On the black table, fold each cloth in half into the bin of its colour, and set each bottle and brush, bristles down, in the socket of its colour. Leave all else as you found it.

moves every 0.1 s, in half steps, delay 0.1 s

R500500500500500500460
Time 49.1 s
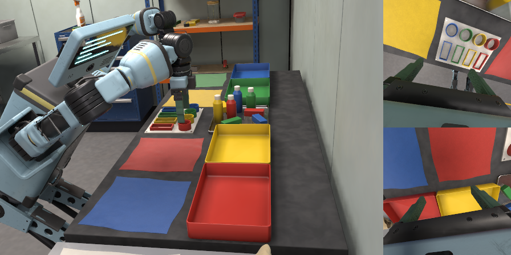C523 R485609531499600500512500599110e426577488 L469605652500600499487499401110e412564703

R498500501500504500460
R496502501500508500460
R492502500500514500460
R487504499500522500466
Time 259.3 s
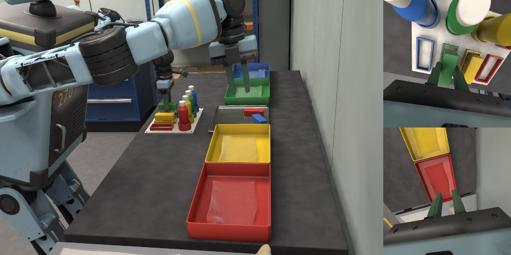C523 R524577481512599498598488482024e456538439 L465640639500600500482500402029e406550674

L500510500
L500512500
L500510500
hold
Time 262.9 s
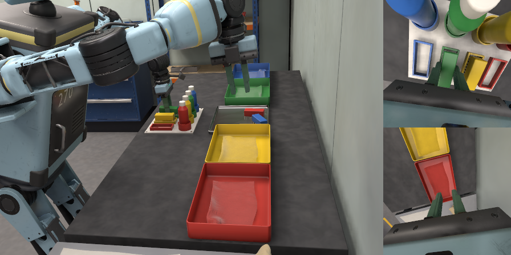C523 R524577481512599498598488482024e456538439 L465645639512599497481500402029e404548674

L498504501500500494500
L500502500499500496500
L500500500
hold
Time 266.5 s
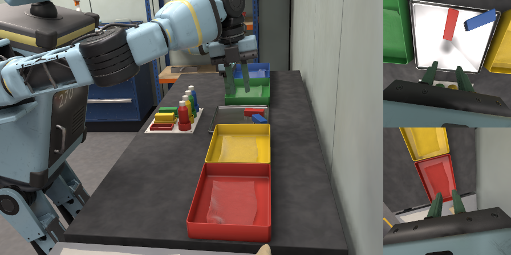C523 R524577481512599498598488482024e456538438 L535623621505600498469499405044e459572644

L576540483
L565542486
L551542490502500499500
L538536493
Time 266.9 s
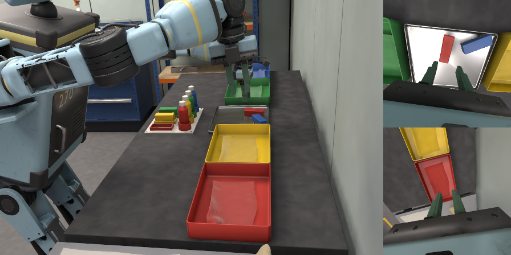C523 R524577481512599498598488482024e456538438 L549632618504600498469499405044e470574626

L524528495
L511516501
hold
hold
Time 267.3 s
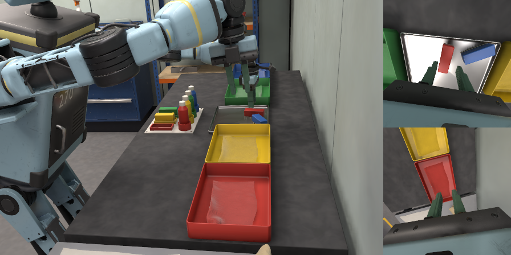C523 R524577481512599498598488482024e456538438 L552636617505600498469500405044e473574620

L500500500
hold
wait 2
L507514502499500498500
L514526504499500496500
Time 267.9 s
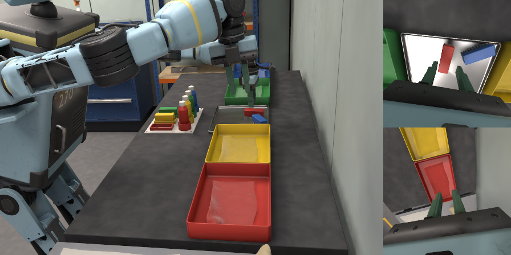C523 R524577481512599498598488482024e456538438 L552636617505600499469500405044e473574620

L511530501499500496500
L506530500499500496500
L502532501
L500530500e509500464
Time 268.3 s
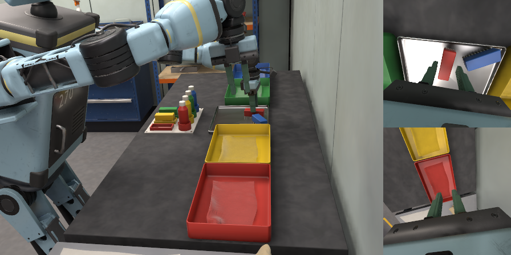C523 R524577480512599498598488482024e456538438 L554642618507600498469500405044e474575615

L499518498e507496473
L500504500500500500500e503498489
Le502502499
hold
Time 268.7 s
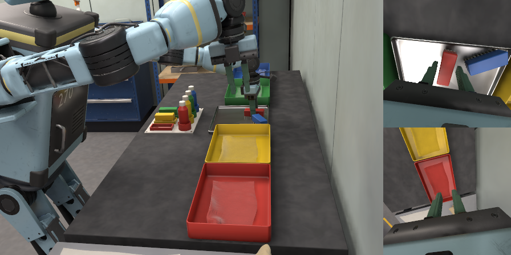C523 R524578480512599498598488482024e456538438 L554646618508600497469500405044e475576610

L502498499
hold
hold
L500500500500500500493
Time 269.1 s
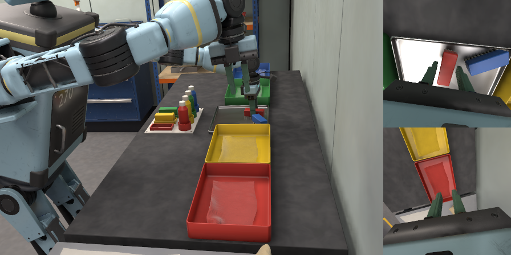C523 R524577481512599498598488482024e456538438 L555646618508600497469500405044e475575610

hold
L500500500500500500493
L500500500
L500500500500500500493
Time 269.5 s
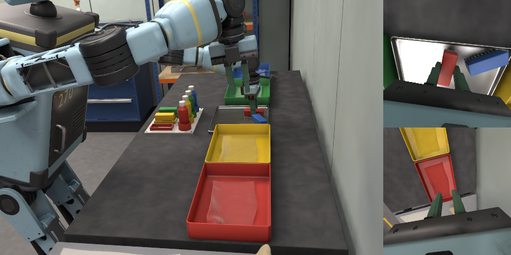C523 R524577481512599498598488482024e456538438 L555646618508600497469500405030e475575610

hold
L500500500500500500493
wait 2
L501488502
L501474502
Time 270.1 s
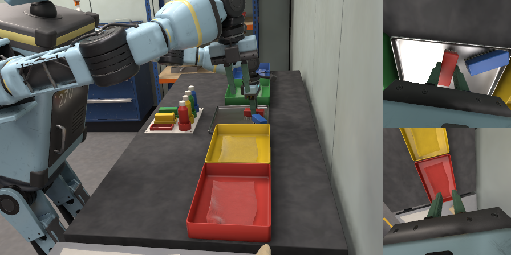C523 R524577481512599498598488482024e456538438 L555646618508600497469500405029e475575610

L499460502
L494452500
L481446499500498500500
L466446499
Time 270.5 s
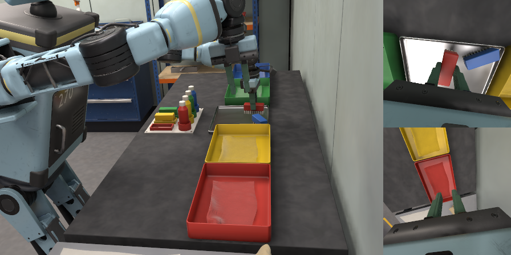C523 R524577481512599498598488482024e456538438 L554638618508600498469500405029e473574618

L449452498499496502500
L437458497499496502500
L432462494501496502500
L429464493
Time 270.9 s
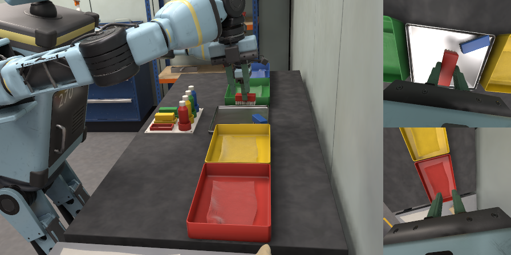C523 R524577481512599498598488482024e456538438 L542626617507600498471500404029e462573639

L431468492499496502500
L433472492499496504500e463486546
L433474490499496504500
L428476489499496502500
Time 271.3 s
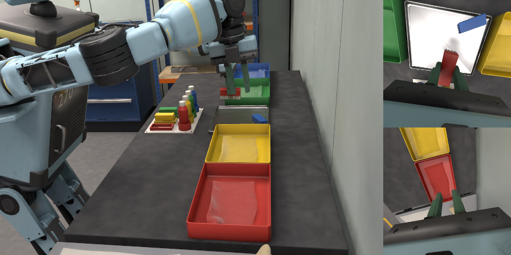C523 R524578481512599498598488482024e456538438 L527619615506600499474500404029e454571650

L428478489501496502500
L428480489501494502500
L430484489499494504500
L428488489
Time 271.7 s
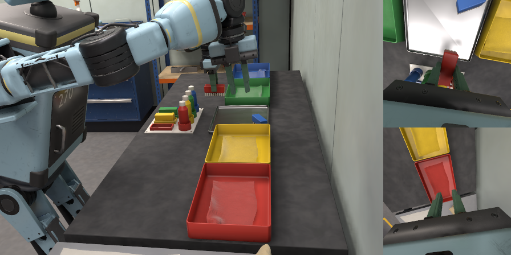C523 R524577481512599498598488482024e456538438 L511615613505600500478501403029e445569658

L429488491499496504500
L427488492499496504500
L426492490501498504500
L427494492501498504500
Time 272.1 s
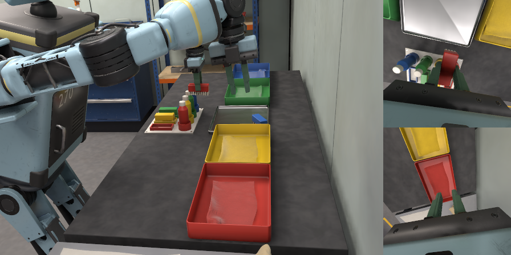C523 R524577481512599498598488482024e456538438 L497612611502600499480500402029e439567662

L425496492499498504500
L423500493499498502500
L423506493
L424510495
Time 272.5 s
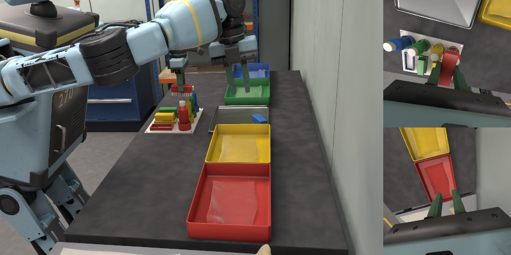C523 R524577481512599498598488482024e456538438 L480612610501600500481500402029e430563668

L432516496
L445522497
L457542496500500500500
L468562497499500498500
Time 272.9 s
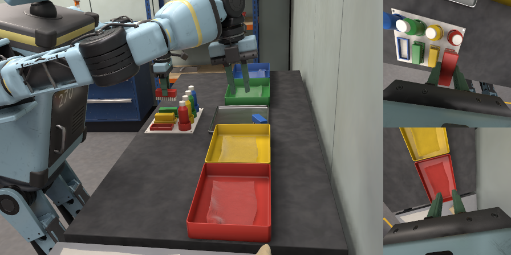C523 R524577481512599498598488482024e456538438 L464616609501600500481500402029e420558672

L477572498499500496500
L483572499498500494500
L489566499498500492500
L494556500498500492500
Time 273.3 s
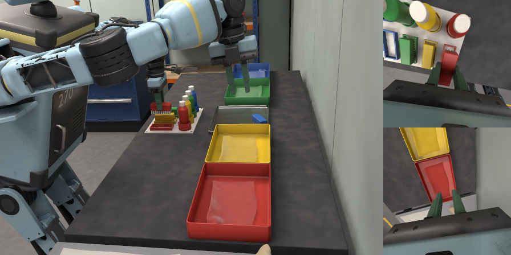C523 R524577481512599498598488482024e456538438 L459632608504600499482500402029e418560672

L498542501498500494500
L500530500499502496500
L500516500
hold
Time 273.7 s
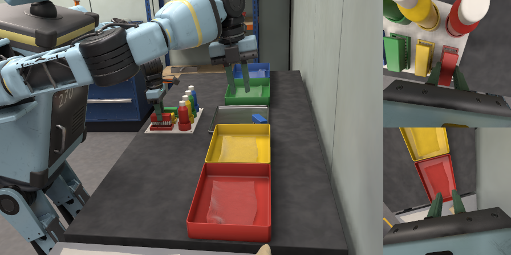C523 R524577481512599498598488482024e456538438 L459640608507600498481500402029e418561672

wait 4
L499502498
L499504498
L500506500
L500508500
